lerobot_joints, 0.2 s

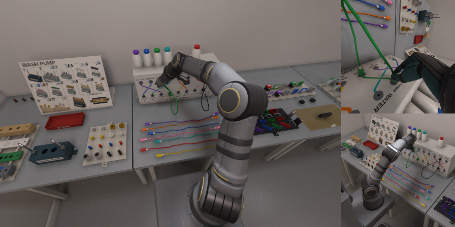R joints 29 34 43 83 6 41 -123, 612 83 188, 69 -12 -72, -19 92 -34, 0, tips 11 30 106, 14 44 106, 6 37 57. Torso joints 568. Base. Head -10 51. Camera 15 145 675, 62 -11 -78, -17 -98 0
{"j1.pos": 29.1, "j2.pos": 33.7, "j3.pos": 42.9, "j4.pos": 83.4, "j5.pos": 6.0, "j6.pos": 40.9, "j7.pos": -122.6, "grip.pos": 0, "thumb_x.pos": 11.1, "thumb_y.pos": 30.3, "thumb_z.pos": 105.6, "index_x.pos": 14.2, "index_y.pos": 44.1, "index_z.pos": 105.8, "middle_x.pos": 5.6, "middle_y.pos": 36.8, "middle_z.pos": 56.7, "t1.pos": 568.1, "forward.pos": 0.0, "left.pos": 0.0, "turn_left.pos": 0.0, "pan.pos": -10.0, "tilt.pos": 50.9}

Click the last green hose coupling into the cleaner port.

{"j1.pos": 28.3, "j2.pos": 34.7, "j3.pos": 42.4, "j4.pos": 82.0, "j5.pos": 5.4, "j6.pos": 41.3, "j7.pos": -122.3, "grip.pos": 0, "thumb_x.pos": 13.4, "thumb_y.pos": 39.3, "thumb_z.pos": 103.3, "index_x.pos": 15.7, "index_y.pos": 36.9, "index_z.pos": 104.1, "middle_x.pos": 5.6, "middle_y.pos": 36.8, "middle_z.pos": 56.2, "t1.pos": 568.1, "forward.pos": 0.2, "left.pos": 0.0, "turn_left.pos": 0.0, "pan.pos": -10.0, "tilt.pos": 50.9}
